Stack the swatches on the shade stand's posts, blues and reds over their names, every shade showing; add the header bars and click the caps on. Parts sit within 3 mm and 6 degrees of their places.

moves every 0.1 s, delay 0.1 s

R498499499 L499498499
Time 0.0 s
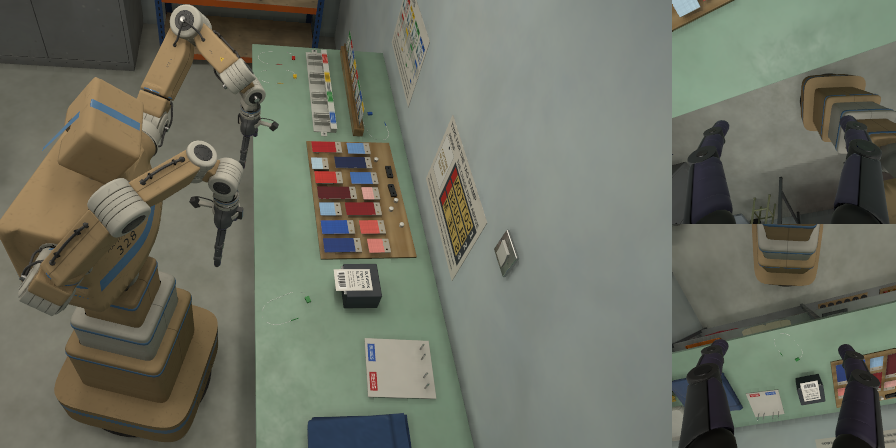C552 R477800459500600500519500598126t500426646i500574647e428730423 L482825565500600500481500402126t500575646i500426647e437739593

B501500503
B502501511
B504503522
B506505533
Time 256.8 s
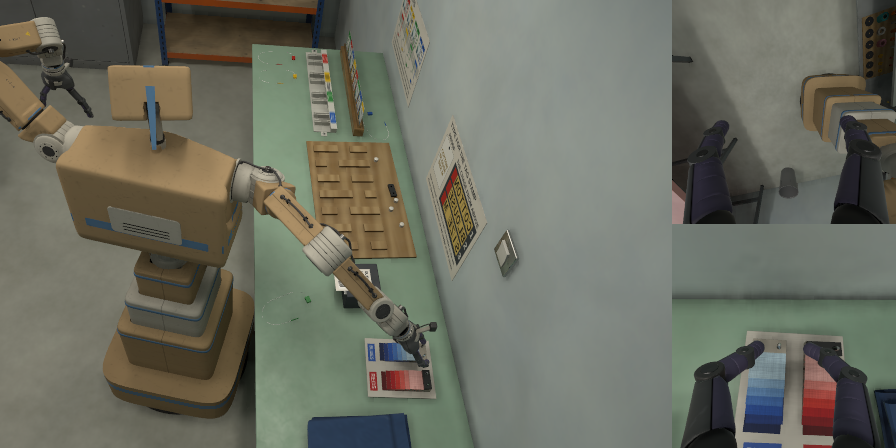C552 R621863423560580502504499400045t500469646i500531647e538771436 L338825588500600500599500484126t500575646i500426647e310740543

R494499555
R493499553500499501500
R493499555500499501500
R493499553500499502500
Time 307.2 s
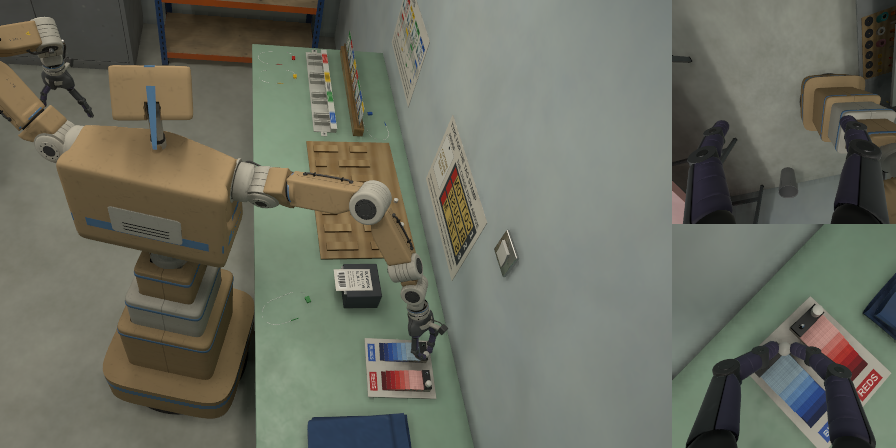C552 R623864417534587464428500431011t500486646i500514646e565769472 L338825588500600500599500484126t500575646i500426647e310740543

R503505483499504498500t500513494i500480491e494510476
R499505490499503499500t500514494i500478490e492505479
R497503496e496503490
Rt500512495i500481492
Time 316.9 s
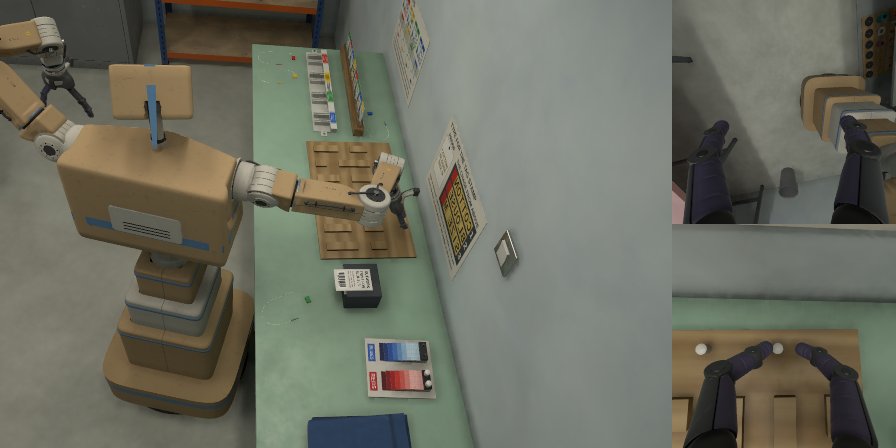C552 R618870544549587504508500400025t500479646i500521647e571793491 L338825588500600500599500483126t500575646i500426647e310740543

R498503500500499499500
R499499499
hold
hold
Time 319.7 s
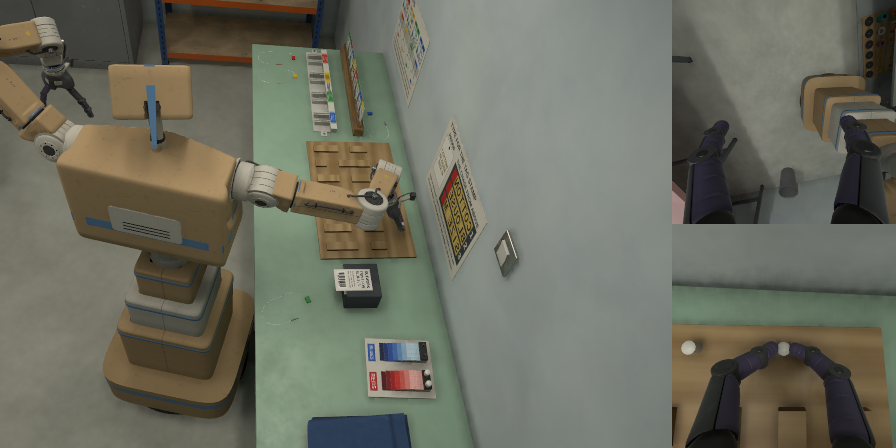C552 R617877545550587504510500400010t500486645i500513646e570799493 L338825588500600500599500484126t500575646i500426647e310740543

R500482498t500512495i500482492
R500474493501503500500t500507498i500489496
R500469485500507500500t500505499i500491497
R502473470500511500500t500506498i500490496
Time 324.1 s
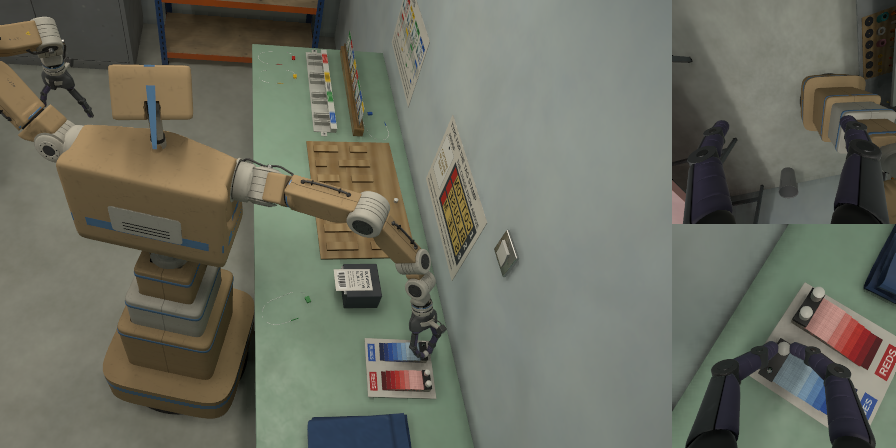C552 R624869422526586457415500448011t500486646i500513646e564773467 L338825588500600500599500484126t500575646i500426647e310740543

hold
hold
R499499499t500508497i500488496
R499500499t500512495i500483493
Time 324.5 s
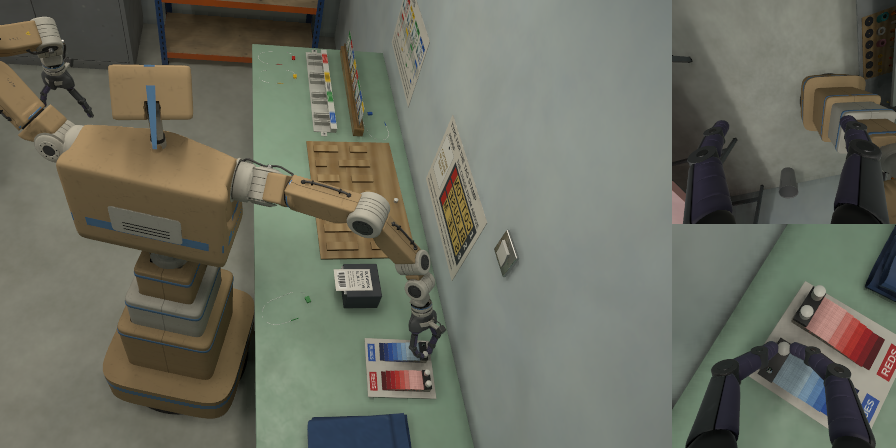C552 R624870422526586457415500448011t500486646i500513646e564773467 L338825588500600500599500484126t500575646i500426647e310740543

R499501499i500482492
R499501499t500513495i500482492
hold
R499501499t500515493i500478490
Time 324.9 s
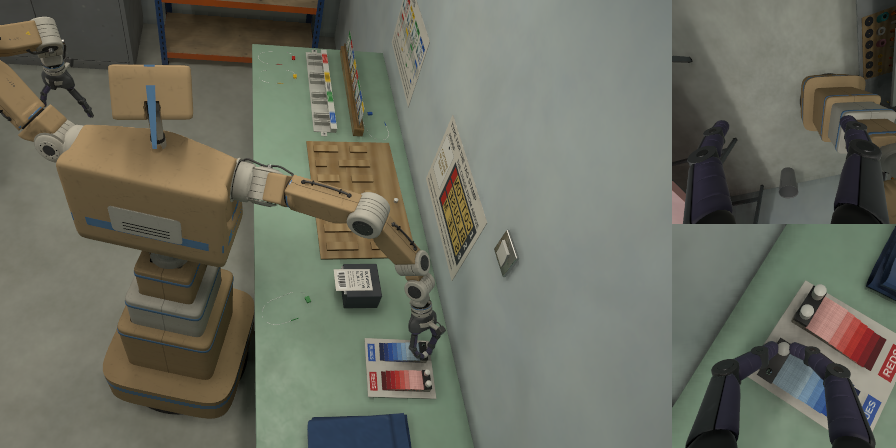C552 R624870422526586457415500448010t500486646i500513646e564774467 L338825588500600500599500484126t500575646i500426647e310740543

R499502499t500518491i500474487
Rt500521490i500471484
R499503499t500523488i500467481
R499504499t500525486i500464478
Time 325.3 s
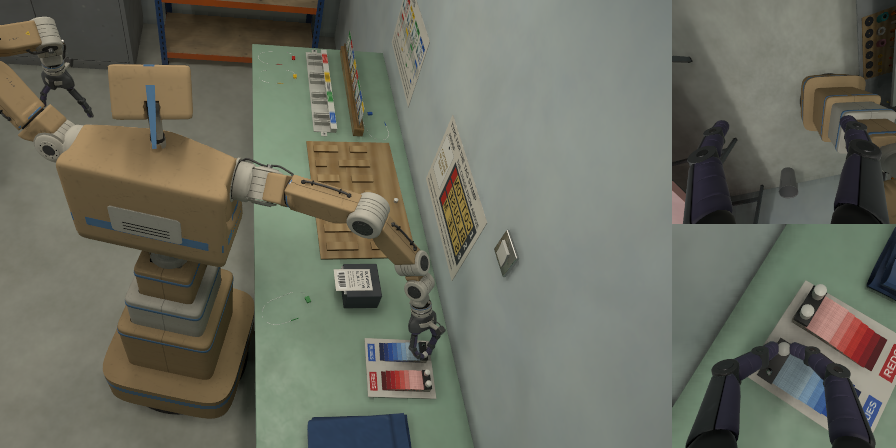C552 R624871422527586457415500448009t500487645i500513646e564774468 L338825588500600500599500484126t500575646i500426647e310740543

R498505500t500526486i500463477
R498505500
R499505499
hold
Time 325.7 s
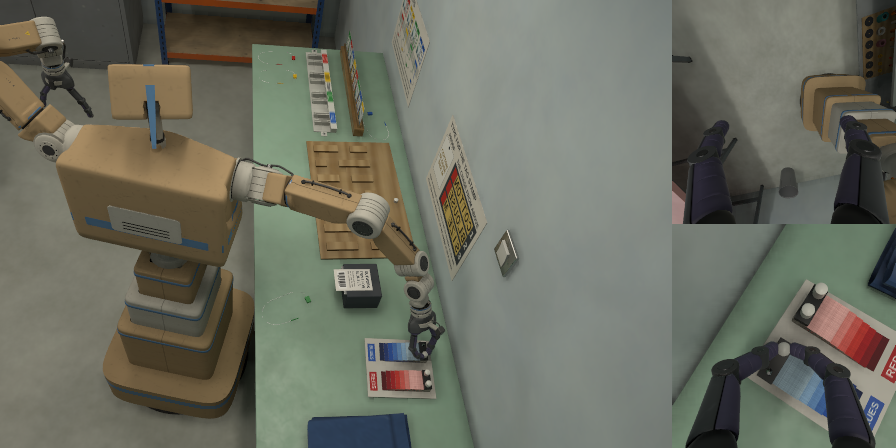C552 R624871422527586457415500448009t500487645i500512645e565775468 L338825588500600500599500484126t500575646i500426647e310740543

hold
hold
R498499499
R498495499e498496496
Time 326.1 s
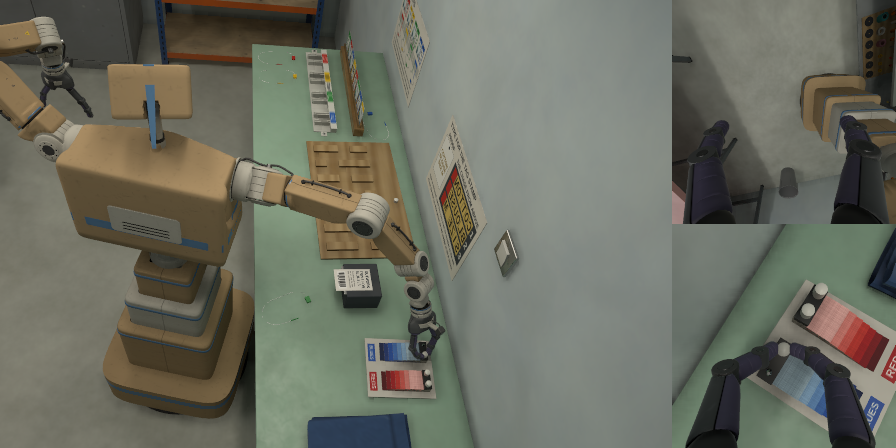C552 R624871422527586457415500448009t500487645i500512645e565775468 L338825588500600500599500484126t500575646i500426647e310740543

R499495499e498497497
Re499499498
hold
R498496499
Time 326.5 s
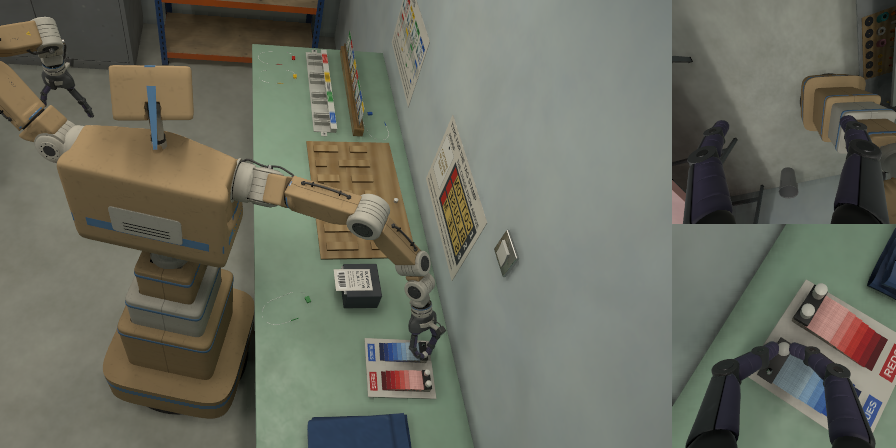C552 R624871422526587457415500448009t500487645i500512646e564774467 L338824588500600500599500483126t500575646i500426647e310740543

hold
hold
R499498500
hold
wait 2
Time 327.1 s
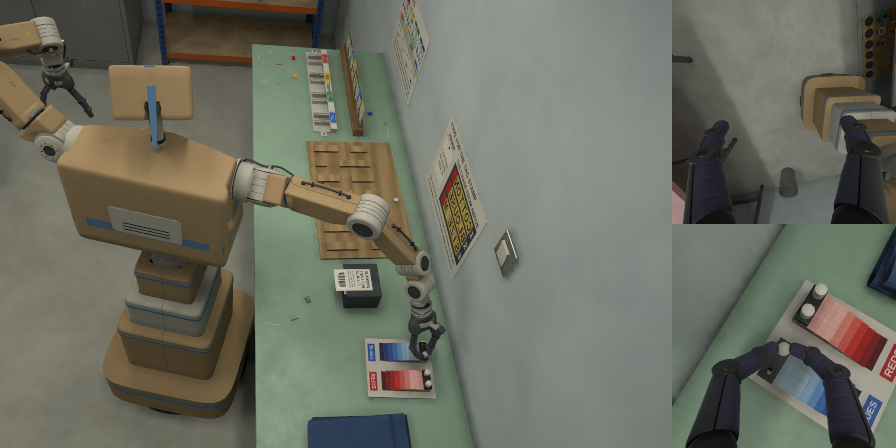C552 R624871422526586457415500448009t500487645i500512646e564774467 L338825588500600500599500484126t500575646i500426647e310740543

R499498499
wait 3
R499498500t500525486i500465479
Rt500512495i500482492
Rt500499500i500500501
Rt500498500i500502500
Rt500496500i500504500
Rt500495500i500506499
Rt500494500i500506499
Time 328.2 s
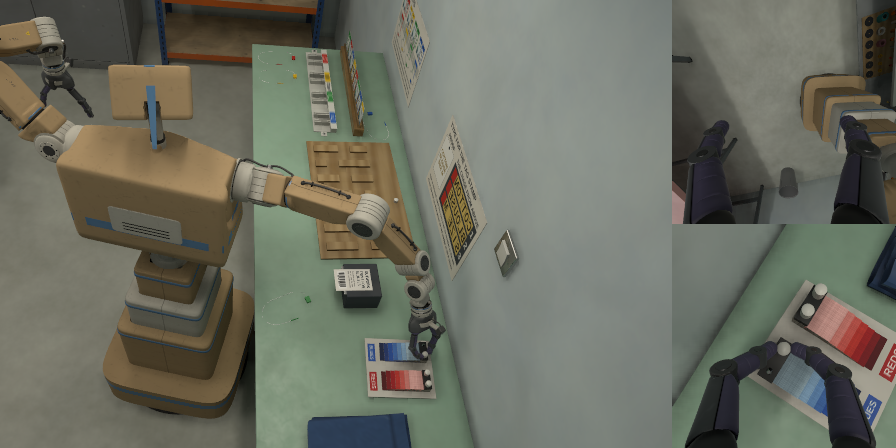C552 R624871422526586457415500448014t500484646i500515647e564774467 L338825588500600500599500484126t500575646i500426647e310740543

Rt500497500i500504500
hold
R498493500500499500500
R498485501500498500500
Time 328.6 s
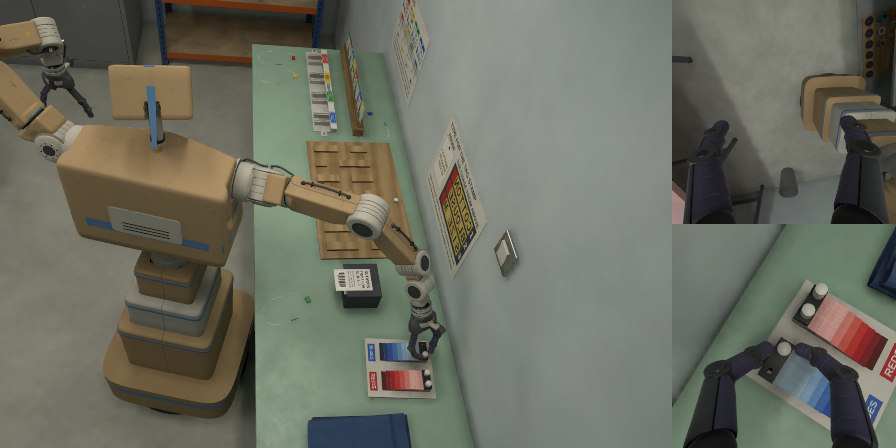C552 R624871422526586457415500448025t500479646i500520646e564774467 L338825588500600500599500483126t500575646i500426647e310740543

R497481510500494501500
R496484525501490502500
R494488537501487502500
R493493545500484501500
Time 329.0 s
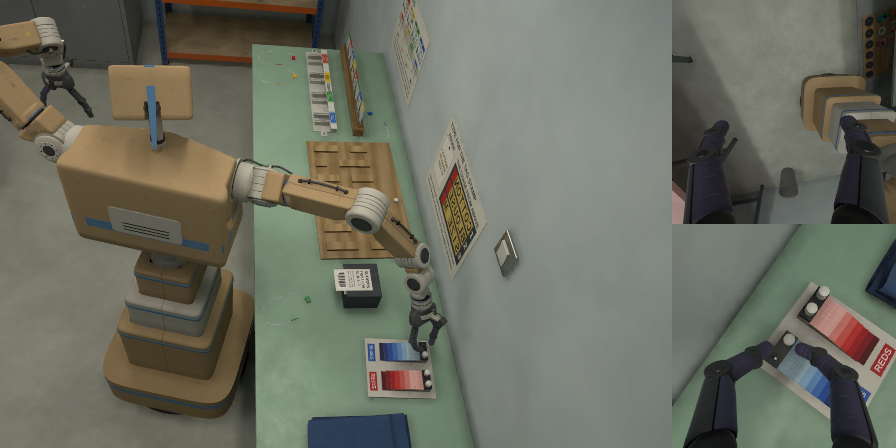C552 R624865428529587460420499440025t500479646i500521646e562766467 L338825588500600500599500484126t500575646i500426647e310740543

R493497550500483501500
R493498551501483502500
R493499551501482502500e498492505
R493499550501482502500e499494505
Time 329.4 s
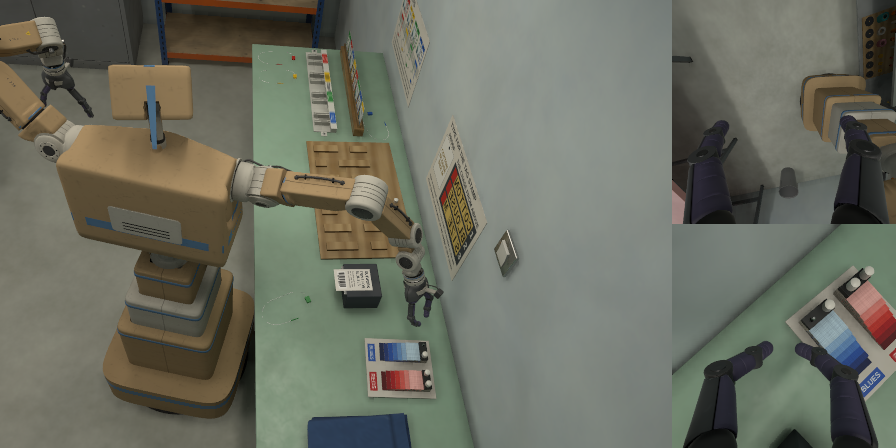C552 R622863449536588468437498423025t500479646i500521646e561759470 L338825588500600500599500484126t500575646i500426647e310740543

R493499551501483502500e501496507
R493498550500483502500e502498508
R494499550500483502500
R493499551501482502500
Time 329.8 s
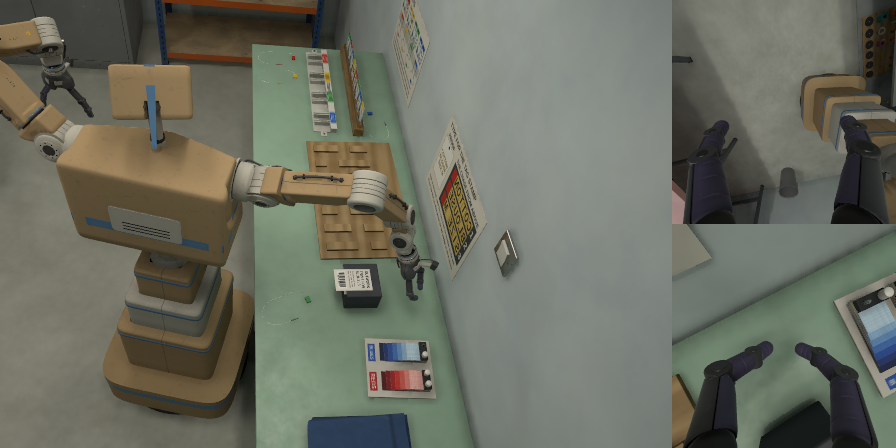C552 R621863472541589478459496409025t500479646i500521646e561757473 L338825588500600500599500484126t500575646i500426647e310740543

R494499550501483502500
R493499550501483502500
R493498550501483502500
R494498549500482501500
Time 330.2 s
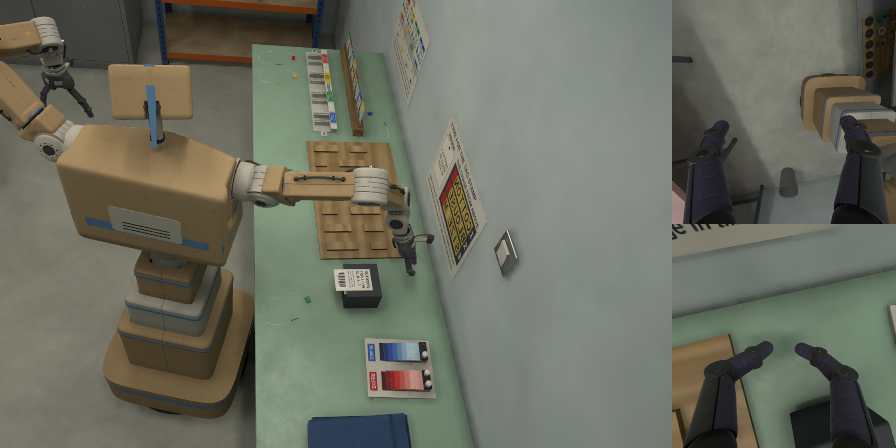C552 R619863495542590489484496401025t500479646i500521646e563758478 L338825588500600500599500484126t500575646i500426647e310740543

R494499550500482501500
R494498551501483502500
R494498549501483502500
R493499550501482502500
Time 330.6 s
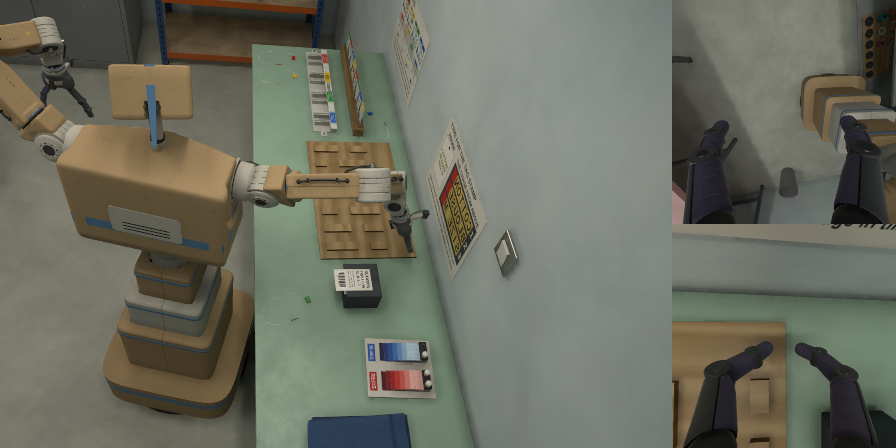C552 R618863517541591501511496401025t500479646i500521646e566762483 L338825588500600500599500484126t500575646i500426647e310740543

R493499550501483502500
R494498551501483501500e509532515
R495498547500484501500e506527517
R496498539501486501500e502511523
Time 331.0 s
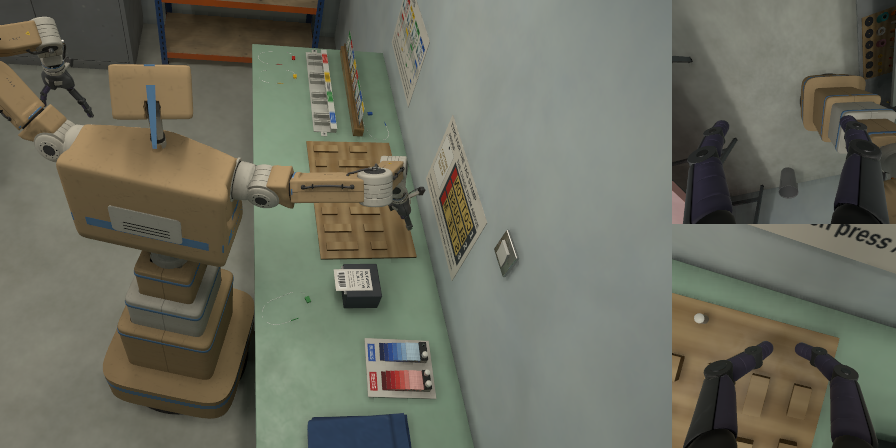C552 R617863540537592511536497407025t500479646i500521646e569772489 L338825588500600500599500484126t500575646i500426647e310740543

R496497536501487501500
R495499541501486501500
R493503546501484502500
R493510541501485502500
